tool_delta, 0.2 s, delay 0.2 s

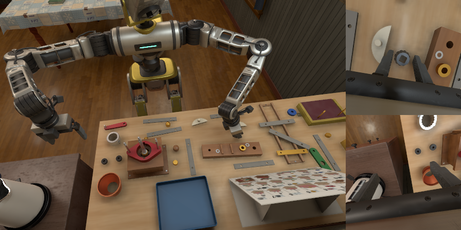R -422 605 327, 0 100 0, 99 0 15, 110. L 281 796 449, 42 91 5, 11 0 -99, 43. Base. Camera 827, -4 82 57, 100 4 0

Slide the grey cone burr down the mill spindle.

R500500500 L500500500500500501457 B500500500
